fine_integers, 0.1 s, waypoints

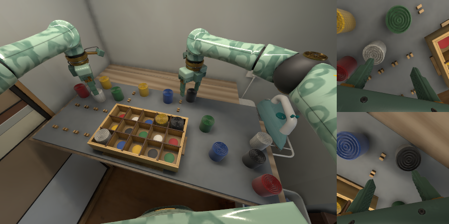R 579 -147 107, -2 1 -100, 43 -90 -2, 72. L 617 291 130, 0 1 -100, -90 -43 0, 72. Base. Camera 133 -7 490, 64 -6 -76, -9 -100 0
57899,-14733,10695,-30534,-6821,259,7172,61661,29074,12987,-26450,16753,151,7238,0,0,0

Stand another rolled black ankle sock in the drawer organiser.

61635,-16562,10629,-30627,-6859,-64,7172,61579,29009,13005,-26457,16759,157,7238,35,-5,2
